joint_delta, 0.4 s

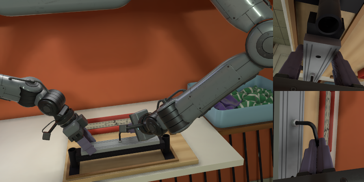R joints -36 35 -47 101 31 6 103, 214 -144 134, 80 35 -48, 43 22 87, 5. L joints 21 35 -87 100 -25 -31 23, 196 2 95, -1 -50 -87, 100 -1 0, 54. Torso joints 759. Base. Camera -605 -45 590, 92 -15 -36, -18 -98 -6

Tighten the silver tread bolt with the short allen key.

R443372524474623508500495 L500499500499505501497490 B500500500
